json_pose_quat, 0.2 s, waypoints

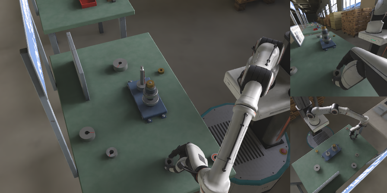R 650 274 20, 49 -42 -77, -65 -76 0, 17, tips 23 38 177, 22 90 178, 9 64 89, -14 60 80, -31 59 72. Base. Camera 934 808 1111, -21 -62 -76, -94 34 -2
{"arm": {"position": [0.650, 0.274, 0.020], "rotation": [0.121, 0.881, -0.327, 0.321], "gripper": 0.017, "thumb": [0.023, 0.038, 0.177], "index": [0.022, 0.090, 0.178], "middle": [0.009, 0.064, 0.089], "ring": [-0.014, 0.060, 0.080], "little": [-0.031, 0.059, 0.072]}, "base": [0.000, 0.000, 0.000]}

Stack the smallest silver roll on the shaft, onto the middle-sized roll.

{"arm": {"position": [0.650, 0.269, 0.036], "rotation": [0.109, 0.895, -0.292, 0.321], "gripper": 0.002, "thumb": [0.023, 0.054, 0.173], "index": [0.023, 0.076, 0.174], "ring": [-0.014, 0.060, 0.079], "little": [-0.030, 0.059, 0.072]}}
